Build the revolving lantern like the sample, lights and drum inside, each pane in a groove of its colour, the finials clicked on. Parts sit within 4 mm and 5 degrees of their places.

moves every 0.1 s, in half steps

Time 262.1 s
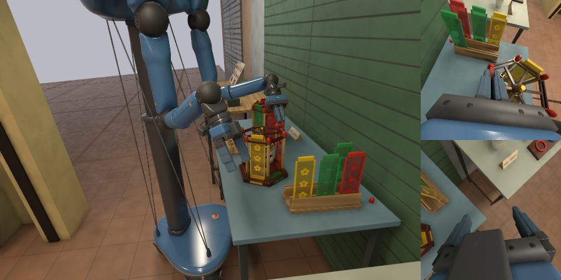C525 R513591399533585459451479415094e448576478 L571601504506567426400500492009e494576576

L500502500
L501506502501500502500
L499510502
L500510500
L500512500
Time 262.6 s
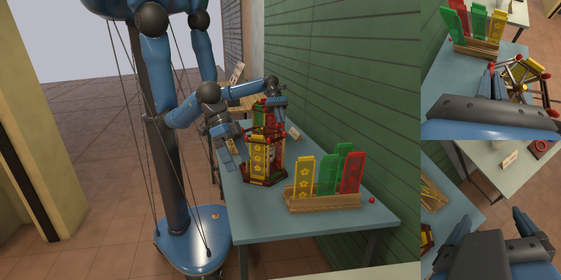C525 R513591399533585459451479415094e448576478 L571603504505567426400499492009e494576576

L500510500
L498510501
L500510500
L500512500
L500512500
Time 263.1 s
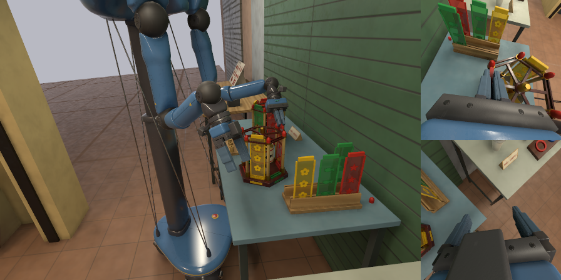C525 R513591399533585459451479415094e448576478 L572606504506567426400499492009e494576576

L498516501
L500500500
hold
hold
hold
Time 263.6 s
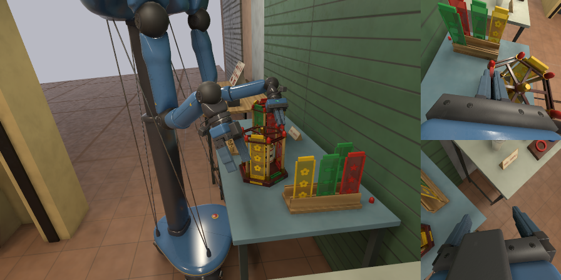C525 R513591399533585460451479415094e448577478 L572606504505567426400499492009e494576576

hold
hold
L498494501
L498488501
L500490500
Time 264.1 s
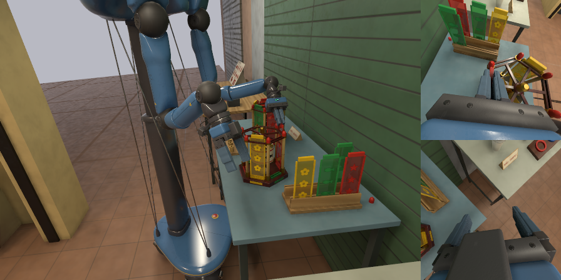C525 R513591399533585459451479415094e448576478 L571604504505567426400499492009e494576576

hold
hold
hold
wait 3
L500502500
L500506500499502498500
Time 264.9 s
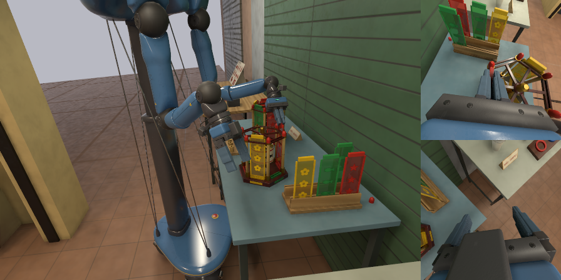C525 R513591399533585459451479415094e448576478 L572604504505567426400499492009e494576576

L499508498
L500508500
L500510500
L500510500
L498510501
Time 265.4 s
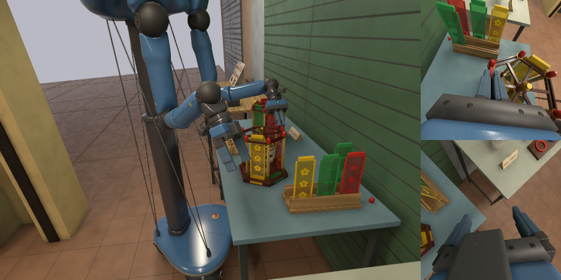C525 R513591399533585459451479415094e448576478 L572607504505567426400500493009e494576576

L498510501
L500508500
hold
hold
hold
L502500499
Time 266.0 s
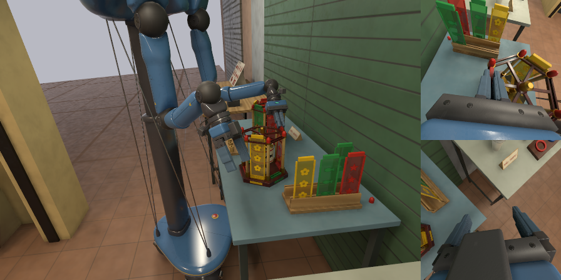C525 R512591399533585459451479415094e448576478 L571608504505567426400500492009e494576576

hold
hold
hold
L500500500500500500515
hold
hold
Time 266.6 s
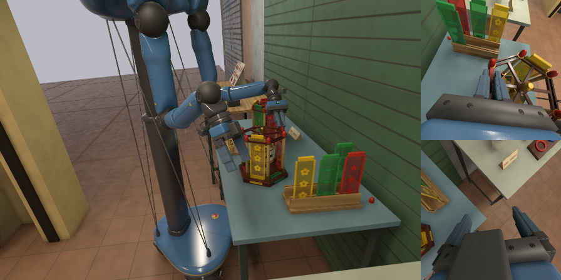C525 R513591399533585459451479415094e448576478 L572608504505567426400499493013e494576576

hold
hold
L498500501
hold
hold
hold
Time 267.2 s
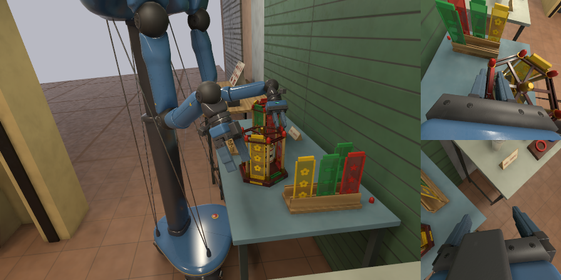C525 R513591399533585459451479415094e448576478 L572608504505567426400499493024e494576576

R510502506504506499460 L498488515
R520504511509512496460 L496474532
R529506517514518492460 L499462550504494499500
R535506522518524491500 L503458565510488497500
R540506525520528491460 L508468578517484493500
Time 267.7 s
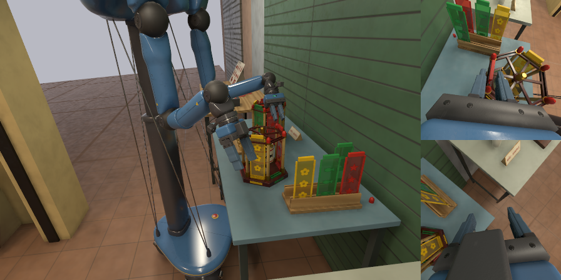C525 R518592402532587463441488420073e451576475 L571602513508568427401500489024e491576578

R542508524522528490460 L513482590521478492500
R544508526522526490470 L517490597523476494500
R544508526522528490500 L518492601525474493500
R544508526522528490500 L518494601525474491500
R544508526522528490500 L519494603525474491500
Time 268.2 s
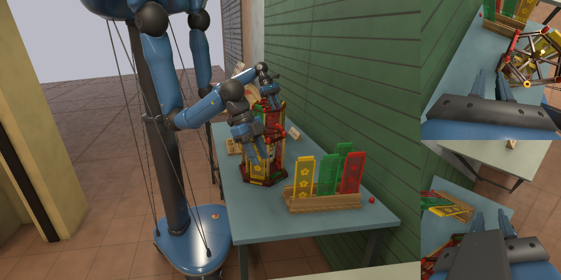C525 R531595409532591474420511441026e457576471 L576597541528581449406512468024e484576580

R544506526522528490500 L517494605525474493500
R544506528522528490500 L517492605525474493500
R544506528520528491500 L517492603525476493500
R544506526520528491500 L515492606525474493500
R544506526522526490500 L515490606525474491500
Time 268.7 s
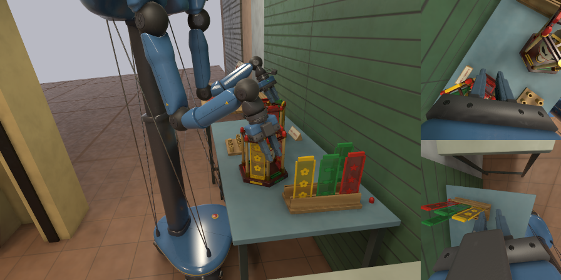C525 R543597417534593484409528469024e463575468 L580595570543587476417527451024e482576580

R544506526522526490500 L515490606525474491500
R544504526522528490500 L512490602525476493500
R544504528522528490500 L513488598523476494500
R546504525520528491500 L511490582519480495500
R546506525520528491500 L508494560515486496500
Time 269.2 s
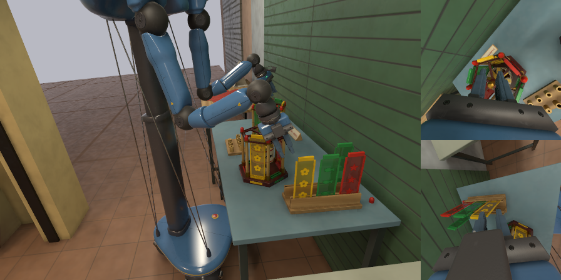C525 R556598424539592494408539500024e469573466 L583592596550586504431543441024e483576580

R546506525522528490500 L505496536510490497500
R544504526522528490500 L502496516
R544502526522528490500 L500498506
R546504525522528490500 L501500502502500499500
R546504525521528492500
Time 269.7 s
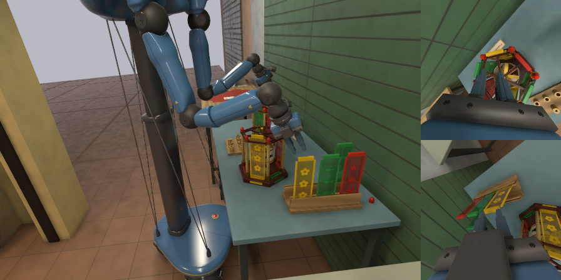C525 R567600430546589500415544530024e473572465 L584591601551585510435547440024e484576580

R546502525521528492500
R546502525522528490500
R545504523522528490500
R545504523522528490500
R545502523520528491500
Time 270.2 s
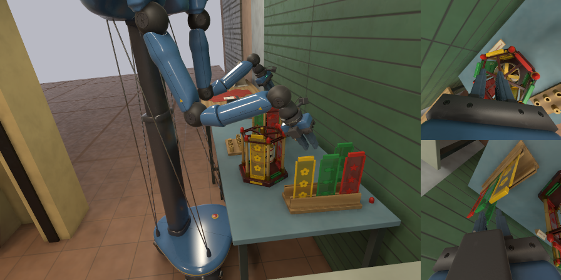C525 R582601438554584505433539563024e478570465 L584591601551585511435547441024e484576580

R545502523520528491500
R545502523522528490500
R545502523522528490500
R545502523522526490500
R545502523522526490500
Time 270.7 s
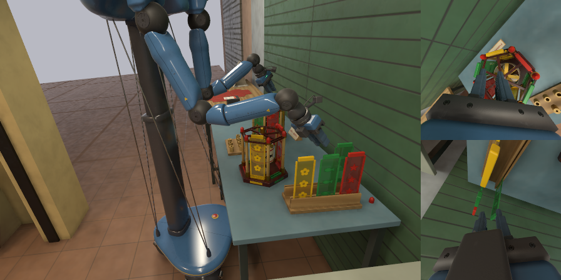C525 R595602444563577507457528586024e483569466 L584591601551585511435547441024e484576580

R545502521521528492500
R545502521521528492500
R545502523522528490500
R543504522522528490500
R542502520520526491500
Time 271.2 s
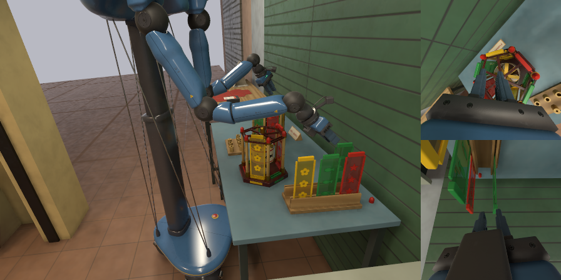C525 R607603451571571504483511598024e488566468 L584591601551585511435547441024e484576580

R535500516516522492500
R526500514515518494500
R517500508510510497500
R507500504504504499500
hold
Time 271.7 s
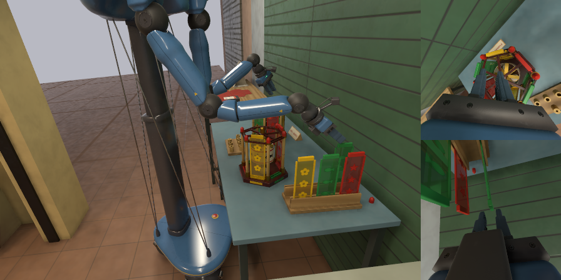C525 R614603454574567502497500600024e492565469 L584591601551585511435547441024e484576580

hold
hold
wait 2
R510510499500502500500
R521520501
R525524502502502499500
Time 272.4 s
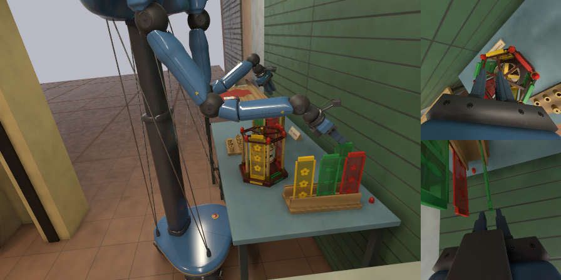C525 R615605454574567501498500600024e494563469 L584591601551585511435547441024e484576580

R525524502
R523520500
R516514500
R508506500
hold
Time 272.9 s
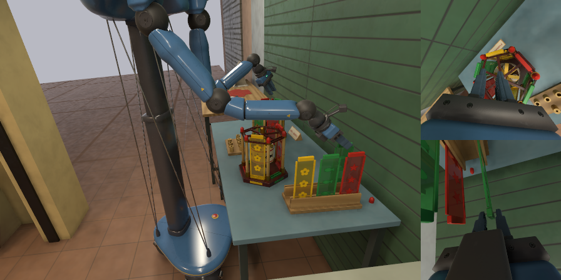C525 R621611454574567501499499600024e500560468 L584591601551585511435547441024e484576580

hold
R500498500499500498483
hold
hold
hold
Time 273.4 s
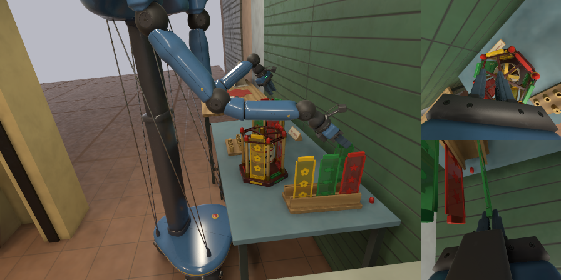C525 R622610454575566501499499600010e500560468 L584591601551585511435547441024e484576580

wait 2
R498500501500500500497
R498500501500500500497
R500500500501500502497
R500500500
hold
R500496500
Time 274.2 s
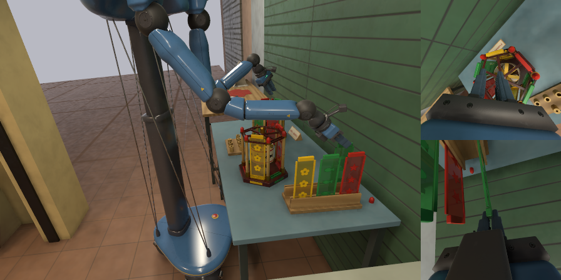C525 R621610454574567502499499600009e500560468 L584591601551585511435547441024e484576580

R500480500
R500460500
R500448500
R498444501
R495442503498496501500
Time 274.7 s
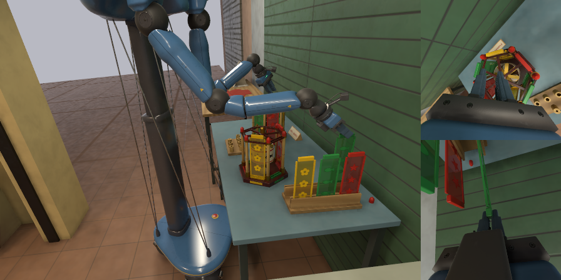C525 R621600454574567502499499600009e499560468 L584591601551585511435547441024e484576580

R486438510498490499500
R464436522498486499500
R442434532498482501500
R430434539498480501500
R424436543498480501500
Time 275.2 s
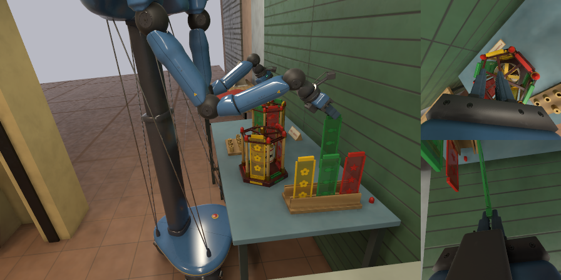C525 R608580462573567511483502599009e491565470 L584591601551585511435547441024e484576580

R424440543500480500500
R425440545500480500500
R424440543498480501500
R424440543498480501500
R422442543498480501500
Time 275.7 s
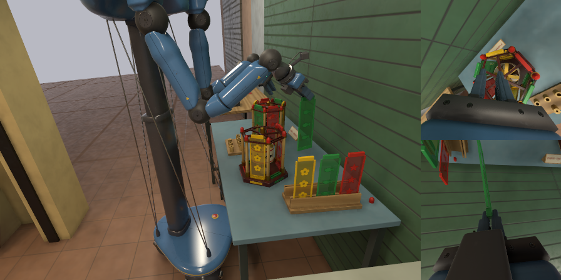C525 R586564473570567523465504594009e481570472 L584591601551585511435547441024e484576580

R422442543498480501500
R421442546500480500500
R424448549502480501500
R433464551504478501500
R446482545505478503500
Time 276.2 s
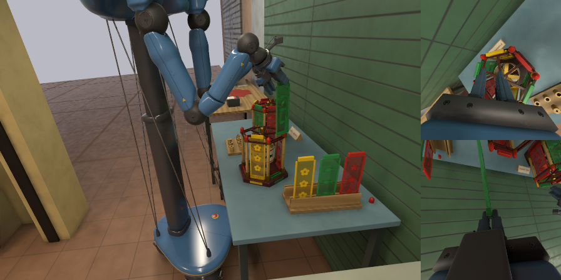C525 R567551485566567535450503587009e477572473 L584591601551585511435547441024e484576580

R468506529505486503500
R488524511504494501500
R499526502
R500516500
R500506500
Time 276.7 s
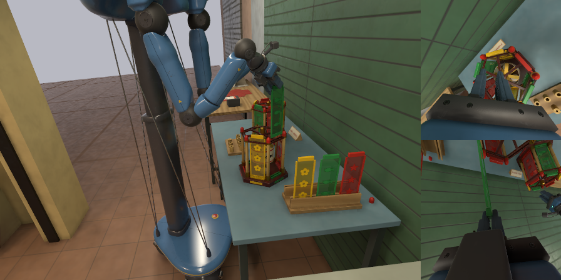C525 R563555488562567541444501583009e472573474 L584591601551585511435547441024e484576580

hold
hold
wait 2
R500502500501498502500
R500506500
R500508500
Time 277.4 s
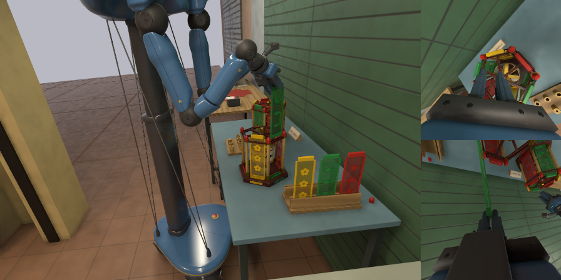C525 R563556488561567542444500583009e472573474 L584591601551585511435547441024e484576580

R501510502
R501510502
R500510500
R498510499
R498510499
